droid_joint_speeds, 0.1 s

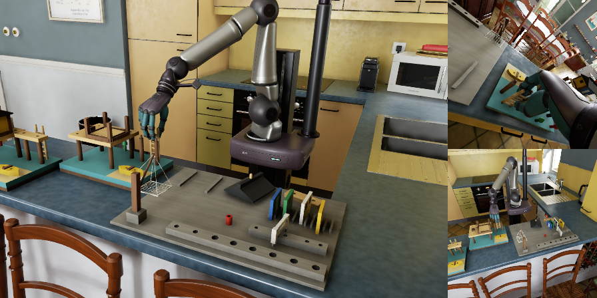R joints 41 5 -7 118 53 34 -81, 410 -246 112, 9 -4 -100, 99 -10 9, 18, tips 15 30 124, 24 63 125, 6 63 125, -10 40 66, -22 39 60. Torso joints 642. Base. Camera 1315 393 496, -85 -37 -36, -41 91 3

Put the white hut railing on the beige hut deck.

[-0.02, -0.09, -0.02, -0.07, -0.19, 0.09, 0.23, 0.82, 0.000, 0.000, 0.000, 0.000, 0.000, 0.000, 0.000, 0.000, 0.000, 0.000, 0.000, 0.000, 0.000, 0.000, 0.000, 0.000, 0.000, 0.000, 0.00]
